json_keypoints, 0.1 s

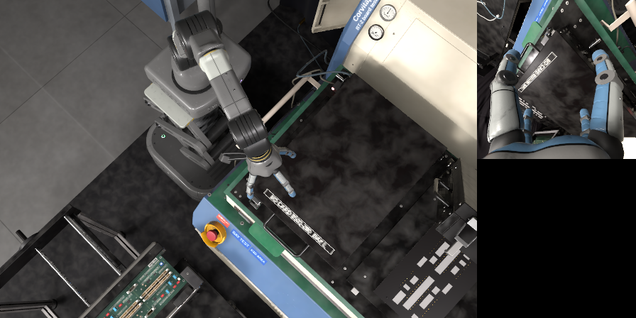R 452 -133 559, 32 6 -95, 5 100 8, 126, tips 0 -73 123, 72 0 123, 0 72 123, -72 0 123. Camera 583 -391 1658, -19 20 -96, 73 69 0
{"arm": {"points": [413.5, -140.2, 672.2, 448.0, -205.9, 552.9, 455.6, -60.5, 564.4], "thumb": [0.0, -72.5, 123.2], "index": [72.4, 0.0, 123.3], "middle": [0.0, 72.4, 123.3], "ring": [-72.4, 0.0, 123.3]}}

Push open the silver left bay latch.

{"arm": {"points": [388.3, -180.9, 661.6, 430.4, -252.2, 548.1, 443.5, -106.9, 555.7], "index": [72.3, 0.0, 123.3], "ring": [-72.3, 0.0, 123.3]}}
